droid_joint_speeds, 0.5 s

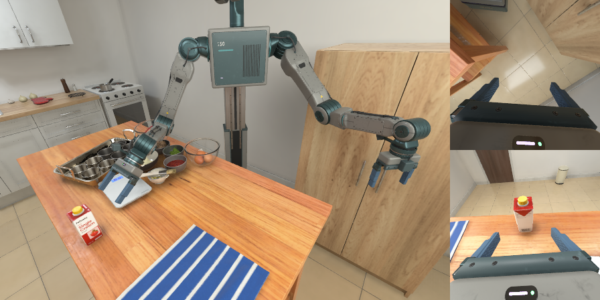R joints 10 27 95 -13 -64 49, 638 -537 1023, 62 -56 -56, -67 -74 0, 110. L joints 41 22 60 17 -102 -11, 685 464 1001, 0 0 -100, 0 100 0, 110. Torso joints 928. Camera 1231 -158 1504, -87 5 -50, 8 100 -4

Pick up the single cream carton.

[0.24, -0.03, -0.58, -0.03, 0.39, -0.02, 0.09, 0.00, 0.00, 0.00, 0.00, 0.00, 0.00, 0.00, 0.000]
